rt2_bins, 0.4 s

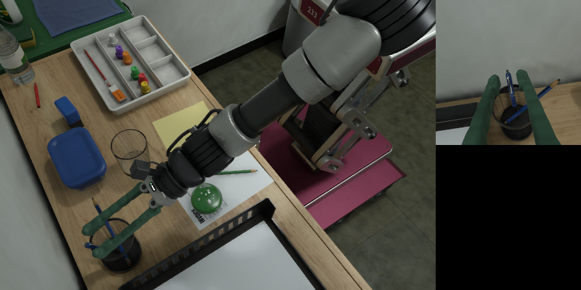R 840 173 131, 90 -3 -44, -1 -100 6, 30. Camera 785 486 799, -29 -46 -84, -84 54 0

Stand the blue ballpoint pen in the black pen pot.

0 101 129 167 128 129 127 119
